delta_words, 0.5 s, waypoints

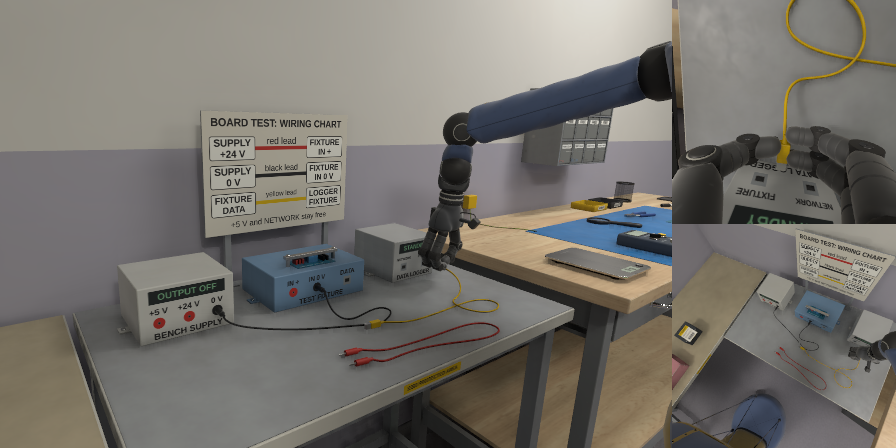R 290 383 1158, -5 100 7, -72 2 -70, 5, tips 0 -15 159, 15 11 159, -15 14 160. Base. Camera 437, 1 23 97, 100 -3 0

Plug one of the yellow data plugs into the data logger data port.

R right 1 down 18 away 38 tipnear 2 cw 4 tipright 1 close 5t500517489i500488494m500484492 B500500500
